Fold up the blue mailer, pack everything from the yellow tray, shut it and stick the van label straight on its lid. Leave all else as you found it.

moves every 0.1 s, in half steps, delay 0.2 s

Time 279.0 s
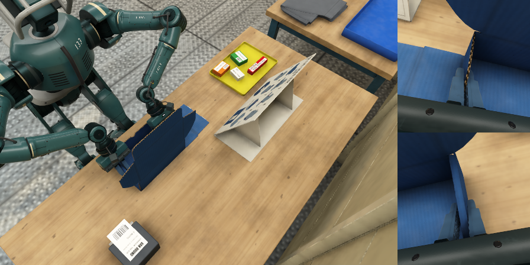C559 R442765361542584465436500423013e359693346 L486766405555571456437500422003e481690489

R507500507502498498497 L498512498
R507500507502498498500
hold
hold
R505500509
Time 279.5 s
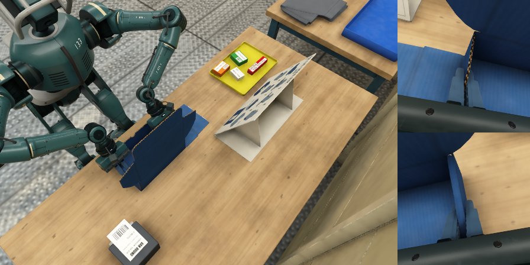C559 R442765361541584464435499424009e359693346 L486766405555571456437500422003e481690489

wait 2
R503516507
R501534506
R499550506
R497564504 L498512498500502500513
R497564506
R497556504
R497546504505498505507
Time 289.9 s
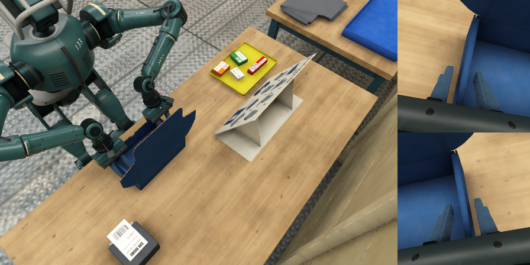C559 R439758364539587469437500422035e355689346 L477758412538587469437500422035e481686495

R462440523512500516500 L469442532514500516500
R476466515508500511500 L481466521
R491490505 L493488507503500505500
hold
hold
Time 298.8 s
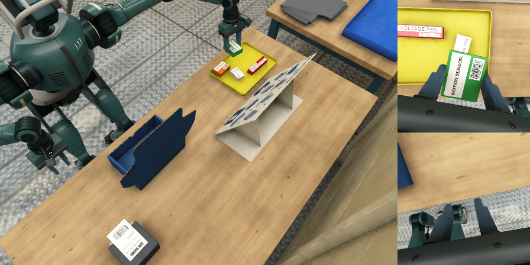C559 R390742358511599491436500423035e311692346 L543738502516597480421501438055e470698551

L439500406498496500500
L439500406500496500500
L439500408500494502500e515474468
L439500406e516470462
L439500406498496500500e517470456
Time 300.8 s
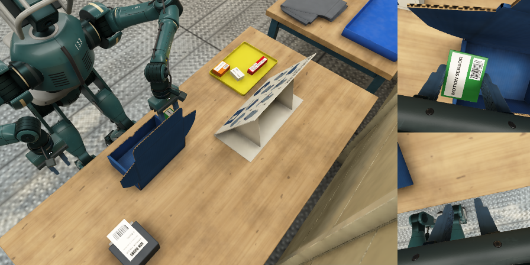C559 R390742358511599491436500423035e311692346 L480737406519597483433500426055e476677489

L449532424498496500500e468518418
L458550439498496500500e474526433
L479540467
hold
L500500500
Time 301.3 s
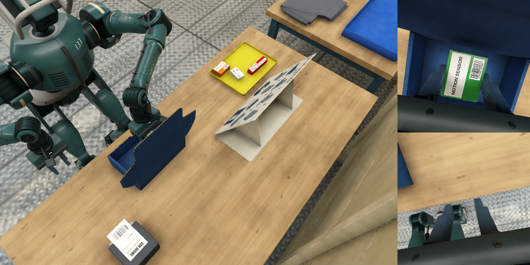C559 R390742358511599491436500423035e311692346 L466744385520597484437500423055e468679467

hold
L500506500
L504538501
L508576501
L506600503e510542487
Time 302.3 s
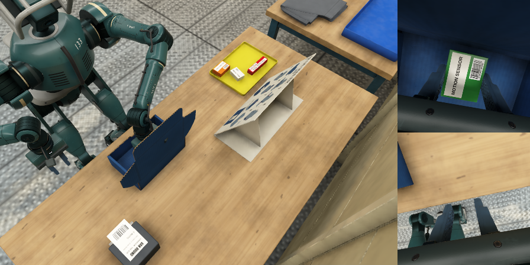C559 R390742358511599491436500423035e311692346 L466767383520597483437500423055e469690462

hold
hold
hold
L500454500
L500410500
L500388500e493446517
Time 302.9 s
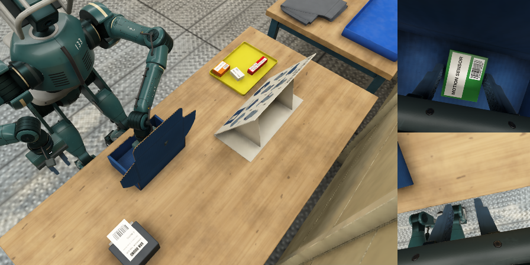C559 R390742358511599491436500423035e311692346 L466770384520597484437500423065e469692461

L505402507502502500494e493450519
L531438535e514466544
L556480569500504500497e537486576
L570504589500506500500e545498592
L569508593500506500500e542504597
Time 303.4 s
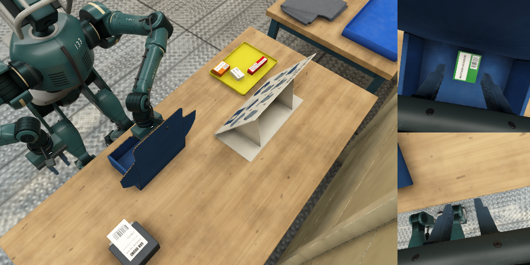C559 R390742358511599491436500423035e311692346 L470748388520597484436500423056e469681468

L569508591500506500500e534506596
L571506591500506500500e528510597
L571506591502506500500e520514594
L571506591502506500500e514516593
L569506591500506500500e509516590
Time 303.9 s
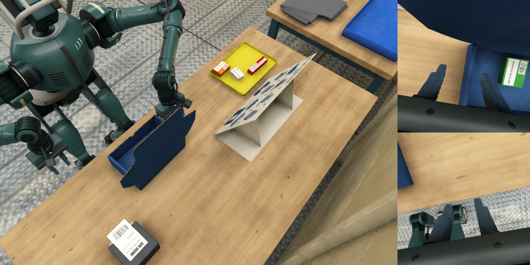C559 R390742358511599491436500423035e311692346 L488750412519596482431499427056e479682493

L571506591500506500500
L569506591
L569508591502504500500
L569508591502506498500e491522573
L571506591500506498500e488520569
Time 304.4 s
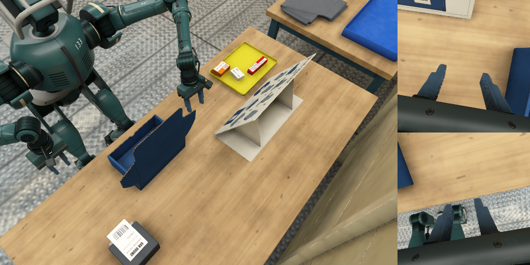C559 R390742358511599491436500423035e311692346 L506751436517597481428499431056e481687517

L571504591500506500500e487524563
L571506591500506500500e486524555
L569508591502506500500
L569506591502506498500
L569504591500506498500
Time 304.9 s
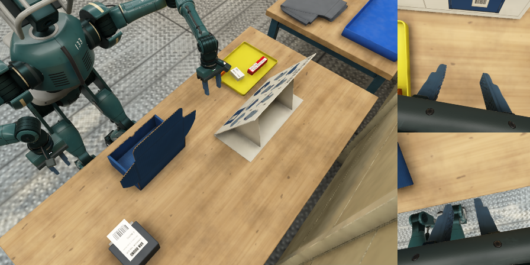C559 R390742358511599491436500423035e311692346 L524753460516597480424499435056e478694534

L569506591
L569506591500504500500e496510514
L569506591502506500500e497504506
L571506591500506498500e505506497
L566506585500506498500e505506491
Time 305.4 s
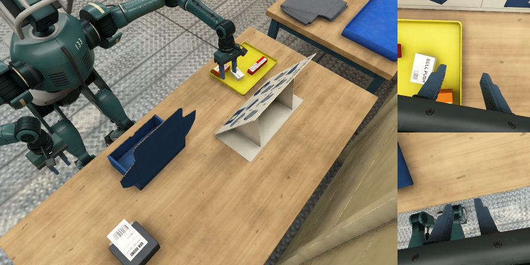C559 R390742358511599491436500423035e311692346 L542755483515597479421499439056e476699542

L542504555
hold
hold
hold
hold
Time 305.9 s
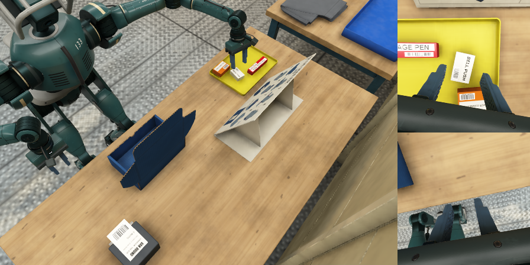C559 R390742358511599491436500423035e311692346 L553756498515597478419499442056e477700541

hold
L500542498
L500580498
L500584500
L500552500
L498522500
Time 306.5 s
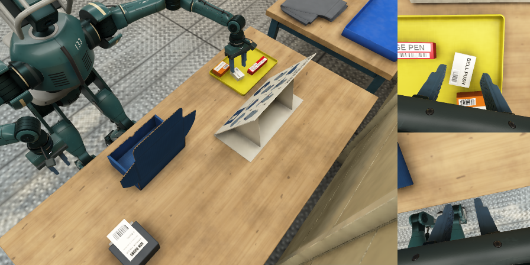C559 R390742358511599491436500423035e311692346 L552764497515597479419500442056e477702540

hold
L500500500
L502500500500500500494
hold
L500500500500500500494
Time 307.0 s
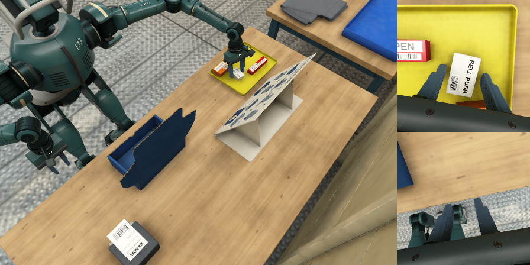C559 R390742358511599491436500423035e311692346 L552771497515597479419500442056e477704540

hold
L500500500500500500494
hold
L500500500500500500494
hold
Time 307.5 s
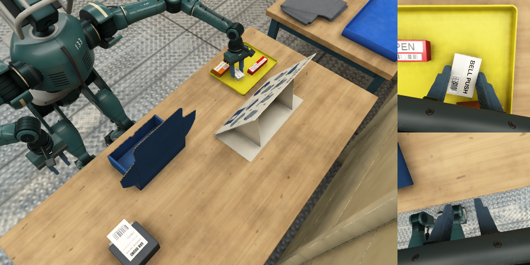C559 R390742358511599491436500423035e311692346 L553771497515597479419500442040e477704540

L500500500500500500494
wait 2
L473492466
L446482429e492482511
L432476411500496500500
L432476411500494502500
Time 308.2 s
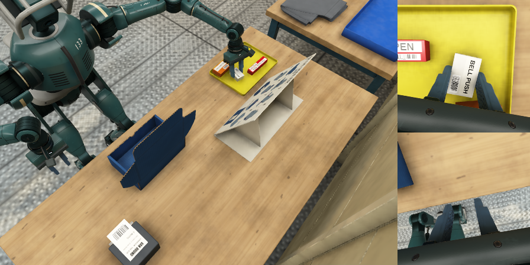C559 R390742358511599491436500423035e311692346 L551770495515597479419499442039e477704541

L432478411500494502500
L432478411500494500500
L432478413500492500500e510478473
L434478411498494502500e511474467
L434478411498494502500e512472459
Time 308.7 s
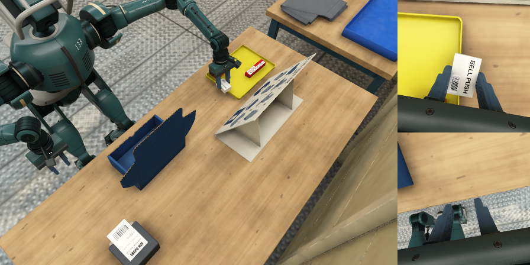C559 R390742358511599491436500423035e311692346 L534764472516597480422501438039e477700540

L434480413500492502500
L432478413500492500500
L432478413500494500500
L432478413500494502500e510472435
L434478411500494502500e507468428
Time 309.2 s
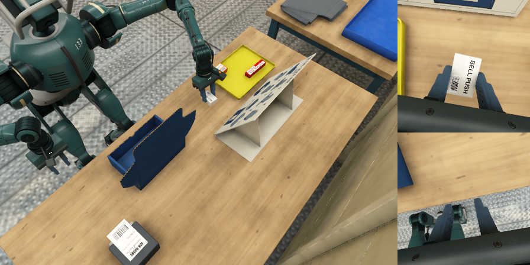C559 R390742358511599491436500423035e311692346 L517759449518597481426500432039e480693529

L434478411500492500500e503470424
L432478413498492500500e498472421
L432478413498494500500e494474418
L434476413500494502500e490478416
L434478413500492502500e485478411
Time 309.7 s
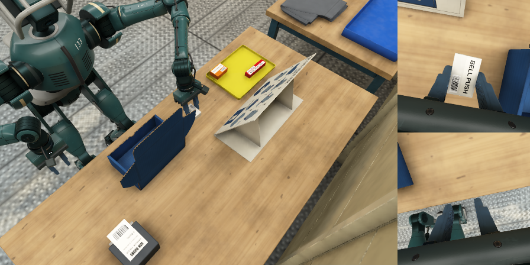C559 R390742358511599491436500423035e311692346 L499753427519597482431500428039e482686509

L432478413500492500500e479482410
L432478413498494500500e473482411
L437480420500496500500
L461486448
hold
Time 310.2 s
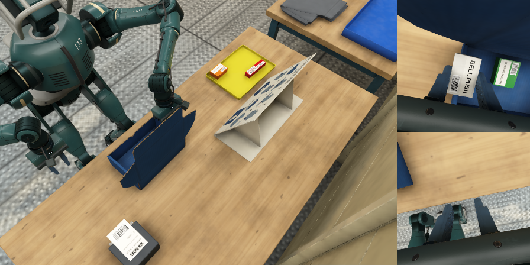C559 R390742358511599491436500423035e311692346 L482747404520597484436500424039e477680486

L500500500
hold
L500508500
L496540499
L492576501
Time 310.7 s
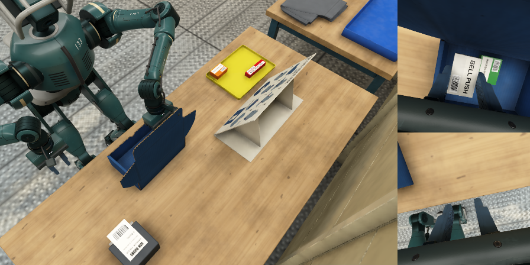C559 R390742358511599491436500423035e311692346 L477745398520597484436500423039e474679480

L492598501e508536485
L496598501e507538483
L500578502e504532486
L500552500500498500510
L500522500
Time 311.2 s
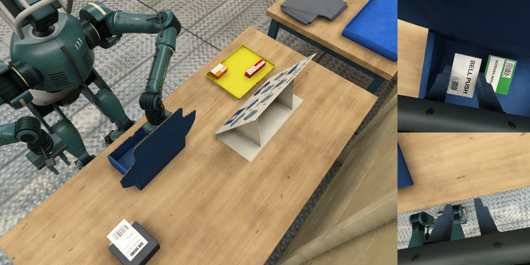C559 R390742358511599491436500423035e311692346 L476764397520597484436500423039e476687476

L500506500
hold
hold
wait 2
L500454500
L500408500
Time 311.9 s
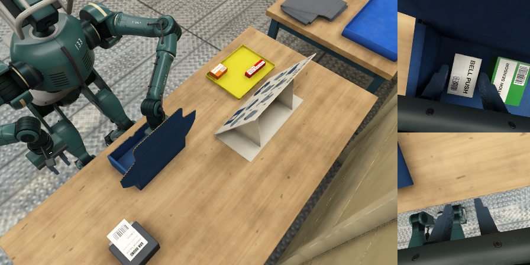C559 R390742358511599491436500423035e311692346 L476770398520597484437500422049e476690475

L502384502e492446525
L504392511500500502500e492450527
L521414537501500504500e503464549
L538442568503502505536e513480575
L551472591e521494590
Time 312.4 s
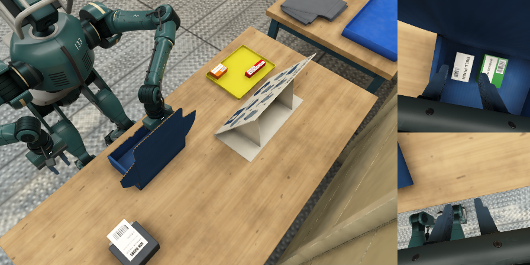C559 R390742358511599491436500423035e311692346 L476750398520597484437500423049e475680480

L554496599504500503500e520506594
L554510599503500505500e516514593
L554516599505500505500
L554516599
L554516601504500503500
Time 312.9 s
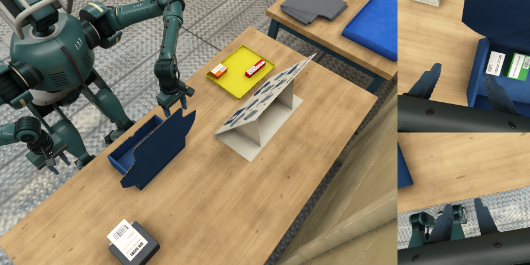C559 R390742358511599491436500423035e311692346 L488743420516598485436499423076e479679502

L554516599504500503500e495524586
L554516599505500505500e490522579
L554516599
L556516601504500503500
L556518601506500503500
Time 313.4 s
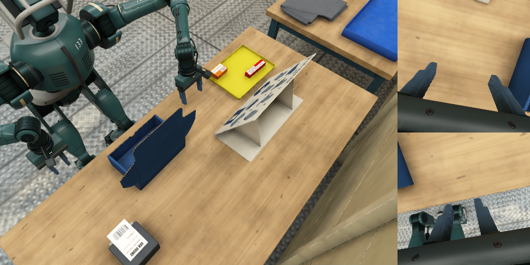C559 R390742358511599491436500423035e311692346 L502747446513598488436499423085e479686525

L554516599
L552516599504500503500e480526552
L554516601503500505500
L554516599503500505500
L554516599504500503500
